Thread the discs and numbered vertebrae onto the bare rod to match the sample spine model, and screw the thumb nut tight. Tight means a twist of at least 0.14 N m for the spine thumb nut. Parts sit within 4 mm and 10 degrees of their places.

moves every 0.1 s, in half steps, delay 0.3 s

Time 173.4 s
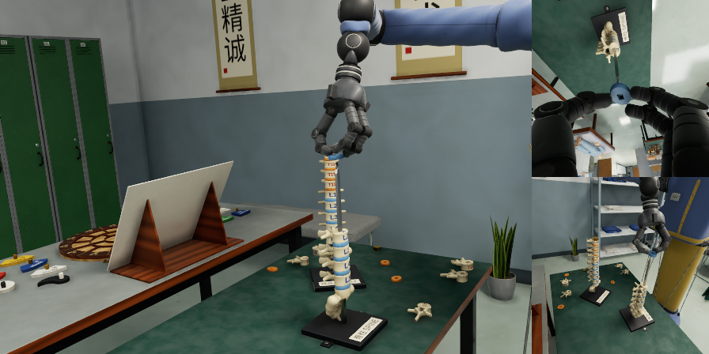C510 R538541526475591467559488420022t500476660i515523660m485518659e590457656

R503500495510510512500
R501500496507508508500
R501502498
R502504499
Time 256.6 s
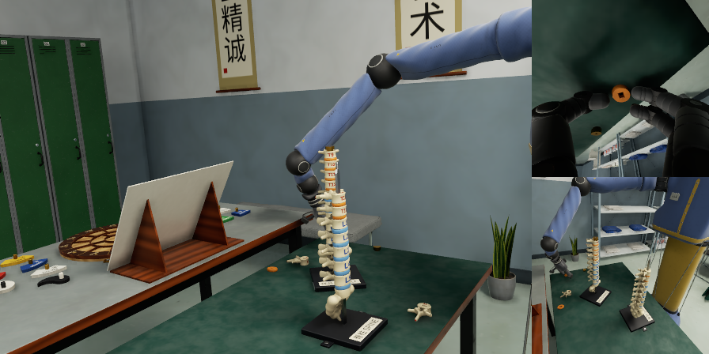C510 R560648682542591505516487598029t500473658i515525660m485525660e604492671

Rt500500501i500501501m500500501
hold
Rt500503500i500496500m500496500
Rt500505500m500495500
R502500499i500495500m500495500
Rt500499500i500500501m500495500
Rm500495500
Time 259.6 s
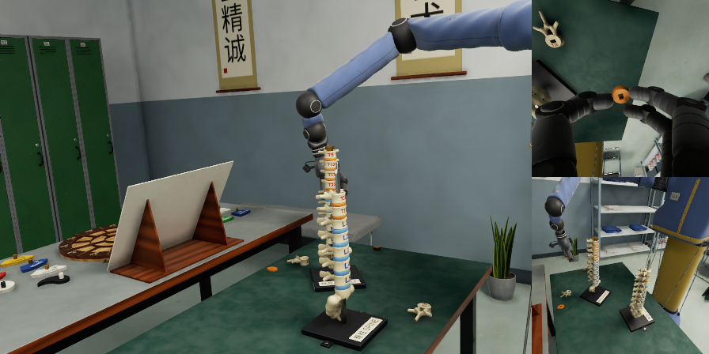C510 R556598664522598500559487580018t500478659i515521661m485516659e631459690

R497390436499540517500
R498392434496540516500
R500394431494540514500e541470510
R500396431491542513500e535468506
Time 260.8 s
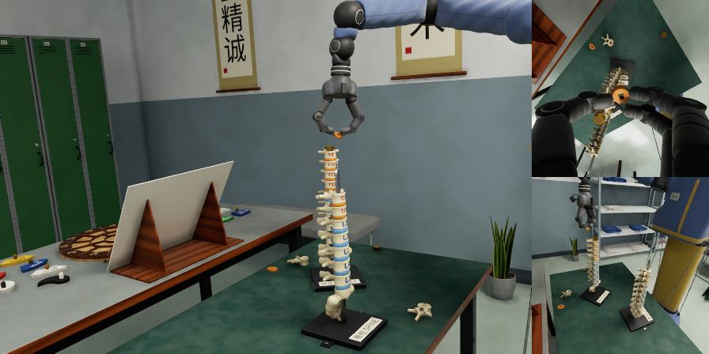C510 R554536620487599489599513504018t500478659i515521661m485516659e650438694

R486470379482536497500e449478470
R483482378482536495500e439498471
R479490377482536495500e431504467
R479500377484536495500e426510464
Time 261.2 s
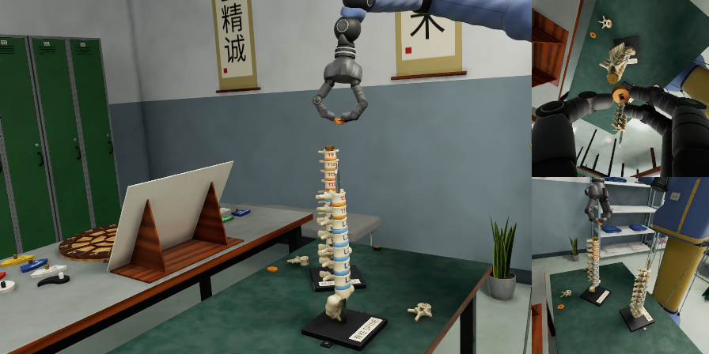C510 R552526597483597483596512474018t500478659i515521661m485516659e641429687

R479506377484534495500e423516461
R477512377484532495500e420522458
R475520378484532495500e419526454
R475526378484530496500e418532450
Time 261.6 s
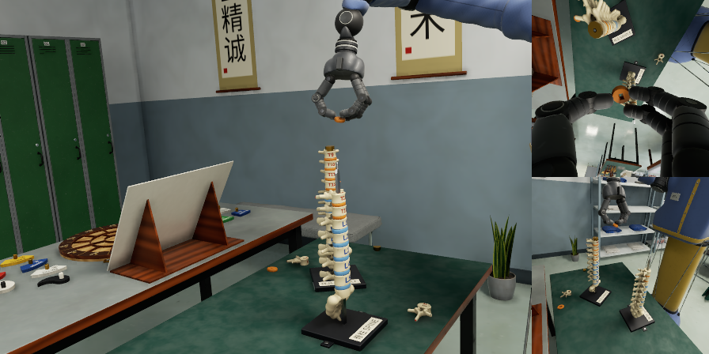C510 R548524572481596477586504449018t500478659i515521661m485516659e624429678

R476534380484530496500e419538447
R475538386486528496500e421542447
R479540404489522497500e433542454
R483536424492518500500e449538463
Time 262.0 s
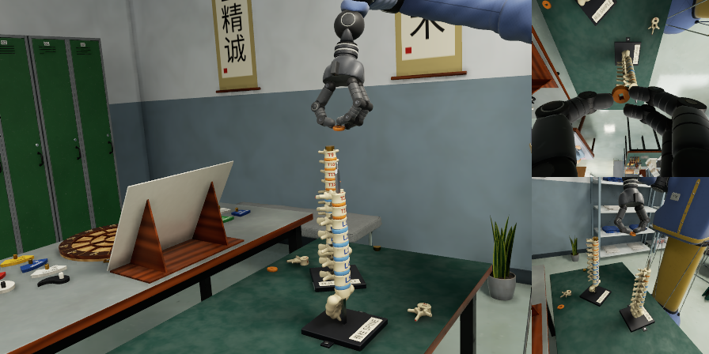C510 R543529547480594472572495431018t500478659i515521661m485516659e606433666

R489532449494512502500
R494528468494508502500e479548494
R497518484496504501500e489546504
R500512492498502501500t500502500
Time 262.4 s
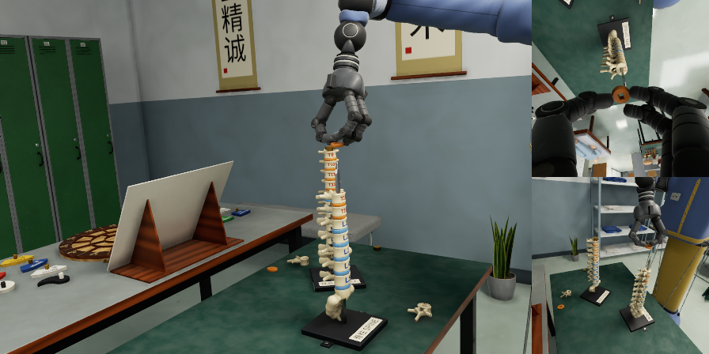C510 R539537529477592469560488421018t500478659i515521661m485516659e594439656

Rt500501500i500496498
hold
hold
hold
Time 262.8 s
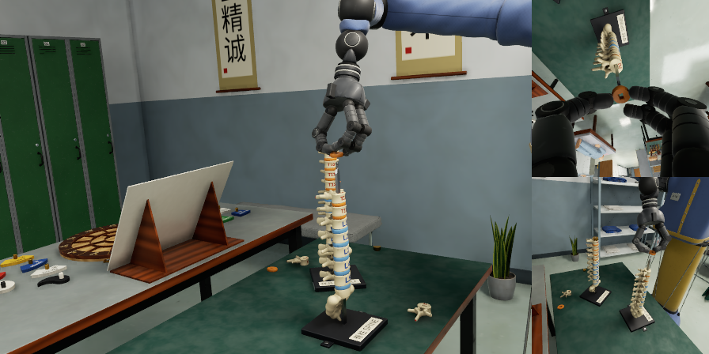C510 R538540527476591467558486420018t500478659i515521660m485516659e592445655

hold
hold
hold
hold
R503500497
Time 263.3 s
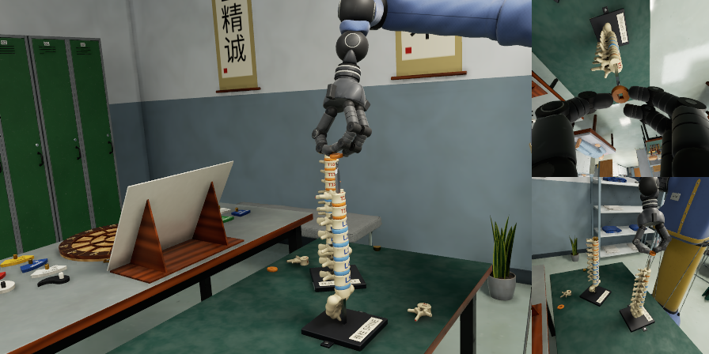C510 R538540526476591467558486420018t500478660i515521660m485516659e592445655

hold
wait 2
R501504498501504504500
R501508498502506506500
R501510498
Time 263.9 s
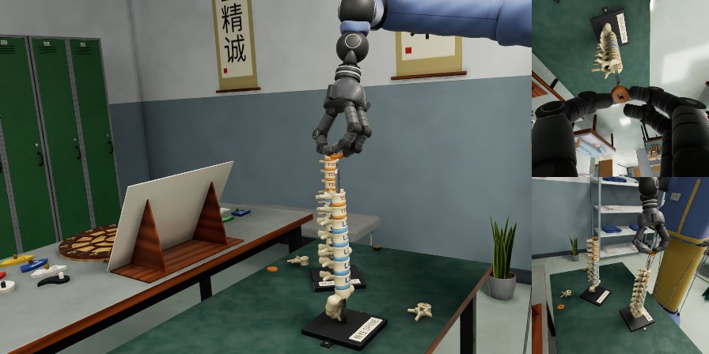C510 R538541526476591467558487420018t500478660i515521660m485516659e592445656

R499510498502502501500
R499510498
R501512496
R501514496
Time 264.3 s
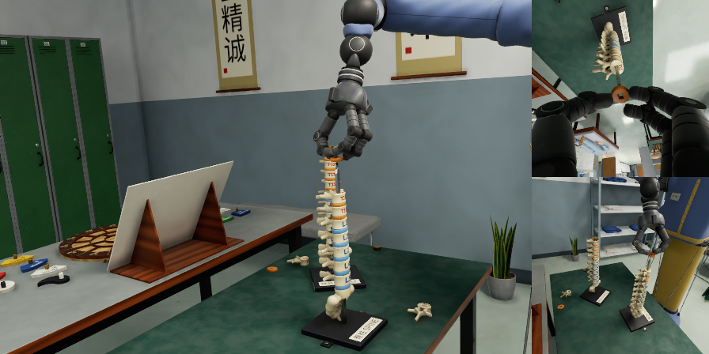C510 R538543527473591469556489418018t500478660i515521660m485516659e591446655

R501518498
R501522498
R501528498
R501532498
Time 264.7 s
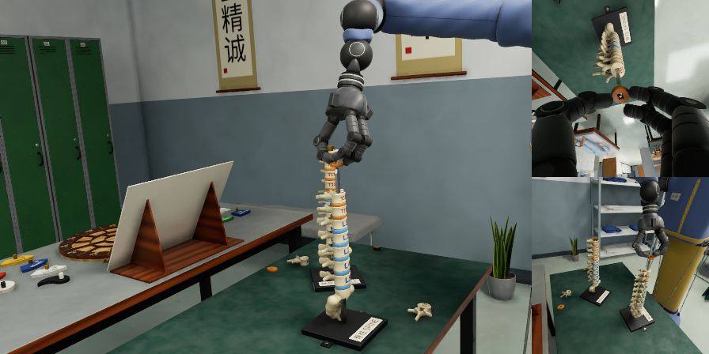C510 R538546527472591469556489418018t500478660i515521660m485516659e590448655

R501536498
R501538498e497530503
R503540497t500502499e500528506
R503532497
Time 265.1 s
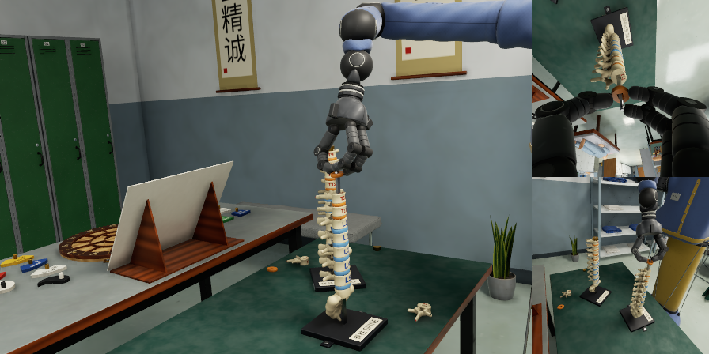C510 R538553527473591469556489418018t500478660i515521660m485516659e589454655

R501522496
R501508496
R501506498
hold
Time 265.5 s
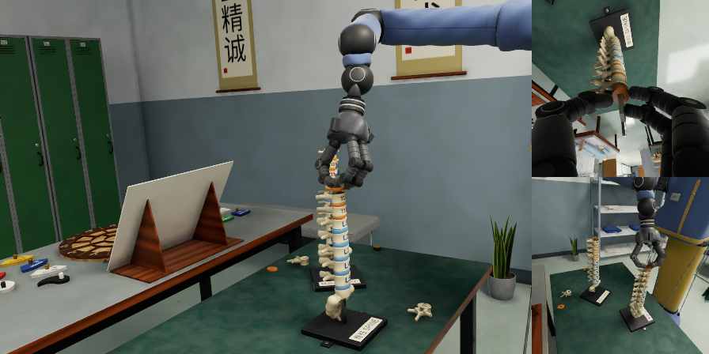C510 R538560527472591469556489418018t500478660i515521660m485516659e588458655

R501500498
hold
hold
Re502488501
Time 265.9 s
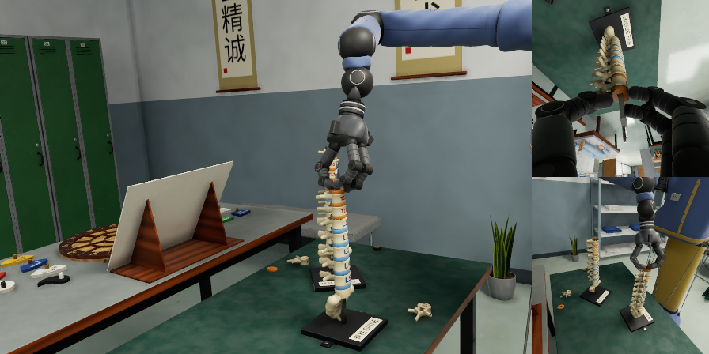C510 R538561527472591469556489418018t500478660i515521660m485516659e588459655

Re503458497
R501498496e500440487
Re502434487
Re504434484
Re505434482
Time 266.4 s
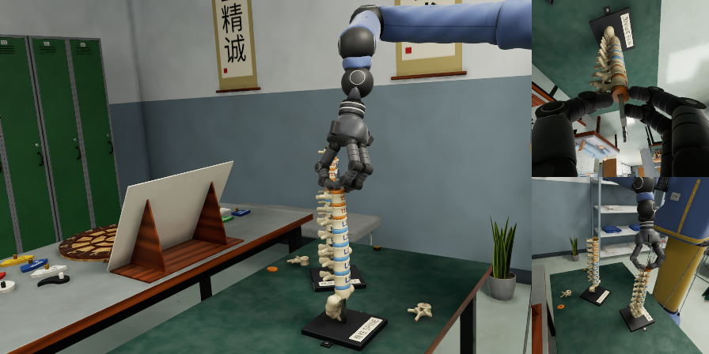C510 R538561526472591469556489418018t500478659i515521660m485516659e588451653

Re504434478
Re503436476
Re504434472
Re503438470
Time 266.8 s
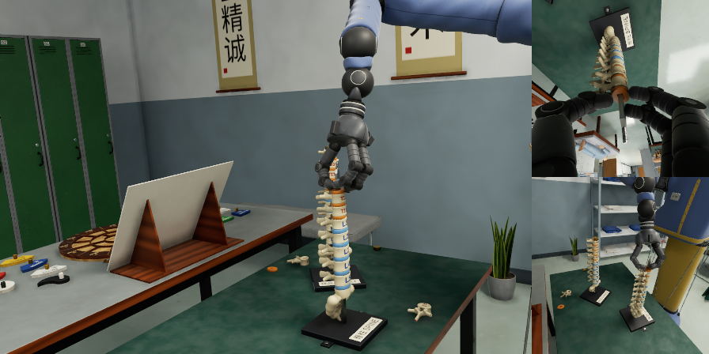C510 R538561526472591469556489418018t500477659i515521660m485516659e588436647

R499496498e504438465
Re503440463
Re504440459
Re504442457
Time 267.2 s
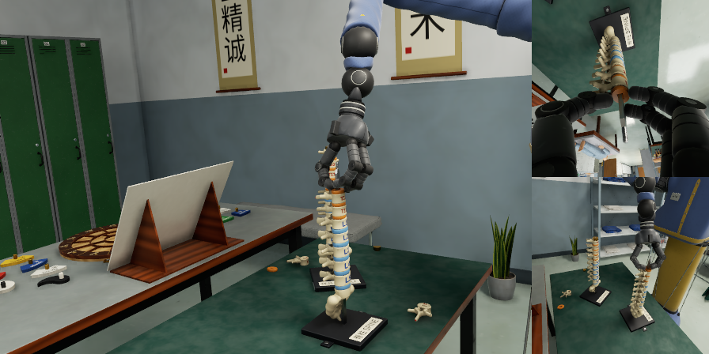C510 R538561526472591469556489418018t500478659i515521660m485516659e588422640

Re503446455
Re503460468
hold
Rt500503498i500497499
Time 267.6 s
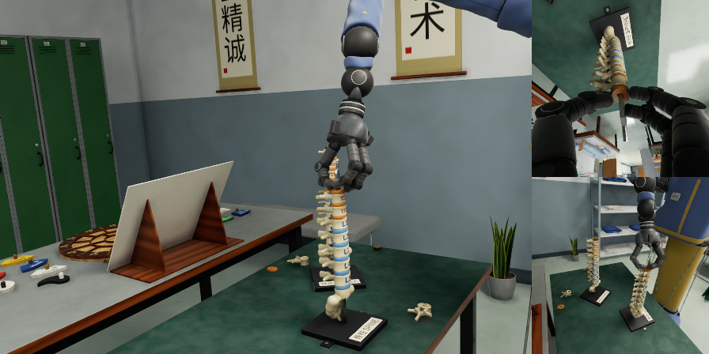C510 R538561526473591469556489418018t500478659i515521660m485516659e589409630

hold
hold
hold
Rt500501499i500498499e500512513
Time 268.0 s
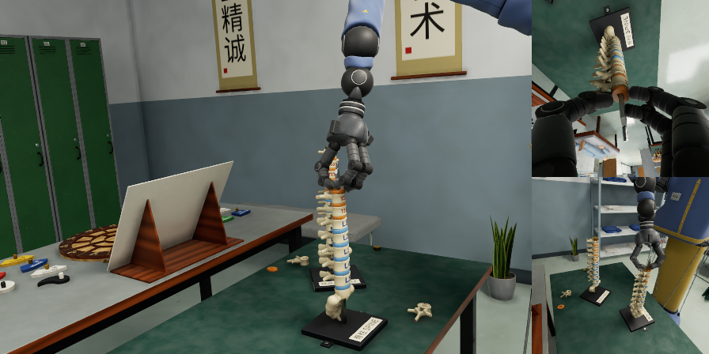C510 R538561527473591469556489418018t500478659i515521660m485516659e589407628

R501500496t500501500i500499500e498524521
Rt500499500i500501500m500501500e498528528
R501496498t500497500i500503500m500503500e499526525
R502490499t500496500i500504500m500504500e504514520
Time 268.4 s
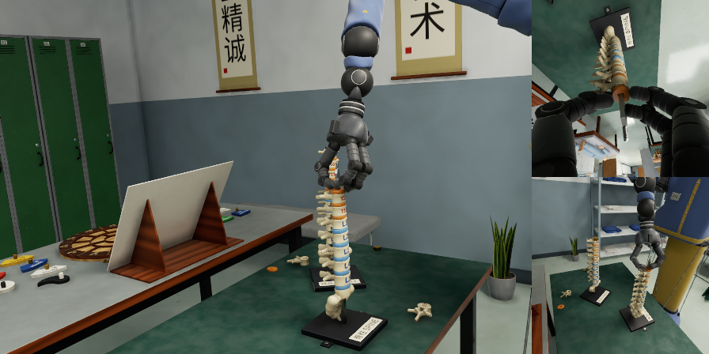C510 R538561526473591469556489418018t500478659i515521660m485516659e589409629

R504484501t500492500i500509500m500511500e510498514
R509472501t500492500m500512501e516486512
R512458505500502500500m500510501e525472513
R515440514502506499500m500506501e537454512
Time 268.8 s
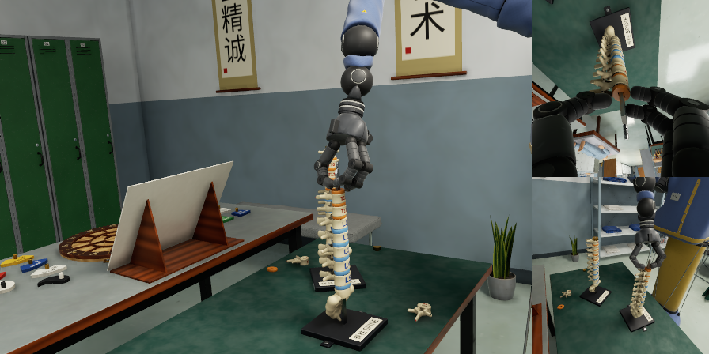C510 R538560527473591469556489418027t500474659i515526661m485520659e590411632

R516428524503512497500e547444511
R506416540505516494500e559438515
R494418554506518492500e560442519
R472440573507520489500e548462521
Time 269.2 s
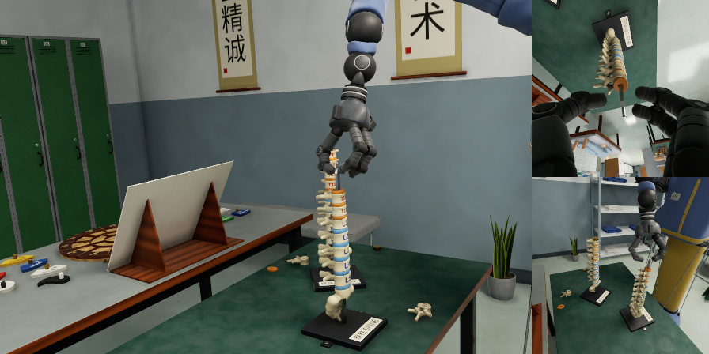C510 R541549531472592471552489415041t500468659i515531661m485530660e597401634

R454472583507522489500e527486519
R442502589507522488500e507508515
R439520586507524488500e490520509
R440534585507524489500e480546523
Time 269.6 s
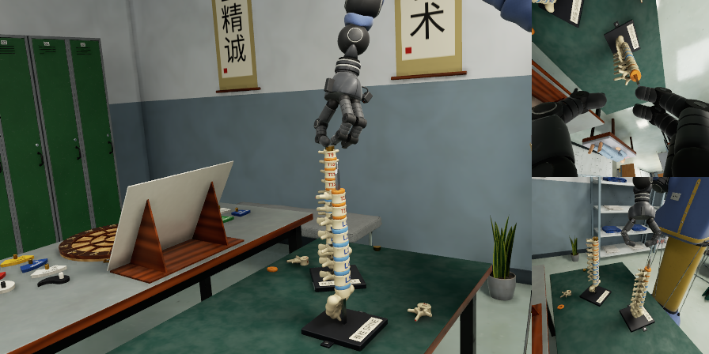C510 R536537545474594479539490408041t500468659i515531661m485531660e608393638

R446540582507526489500e472566532
R452548582507526488500e469570528
R454552581507526488500e468580531
R458558580507526488500e468576525
